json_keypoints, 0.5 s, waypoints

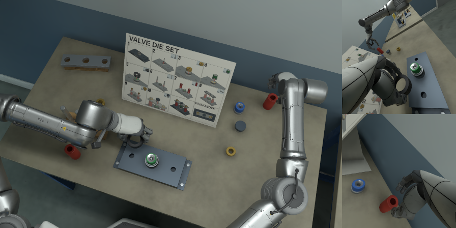R 826 -449 108, 0 0 -100, 90 44 0, 49, tips 13 18 134, 26 83 136, 7 83 136, -11 43 71. L 494 24 131, 0 1 -100, -35 94 1, 52, tips 13 -16 134, 26 -85 136, 6 -85 135, -11 -47 60. Base. Camera 174 -203 1157, 40 11 -91, 26 -97 -1
{"right": {"points": [825.7, -449.4, 228.5, 794.6, -464.6, 108.5, 856.5, -433.9, 108.4], "thumb": [13.3, 18.1, 133.9], "index": [25.7, 83.2, 135.6], "middle": [6.8, 83.4, 135.5], "ring": [-11.0, 43.5, 71.5]}, "left": {"points": [493.9, 23.3, 250.9, 481.8, 57.9, 131.0, 506.7, -9.8, 130.7], "thumb": [12.9, -16.2, 134.0], "index": [26.0, -84.5, 135.6], "middle": [6.5, -84.6, 135.4], "ring": [-10.6, -46.7, 60.3]}, "base": [0.0, 0.0, 0.000]}

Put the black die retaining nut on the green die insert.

{"right": {"points": [825.8, -450.0, 228.2, 794.8, -465.0, 108.2, 856.4, -434.4, 108.2], "thumb": [13.4, 17.8, 133.9], "index": [25.7, 83.4, 135.6], "middle": [6.8, 83.5, 135.5], "ring": [-11.0, 43.3, 70.9]}, "left": {"points": [454.3, -46.6, 240.7, 445.1, -19.5, 120.7, 464.5, -73.7, 120.8], "thumb": [12.9, -38.1, 130.0], "index": [24.8, -72.5, 134.1], "middle": [6.1, -74.1, 133.1], "ring": [-10.6, -46.1, 60.4]}, "base": [0.0, 0.1, 0.000]}
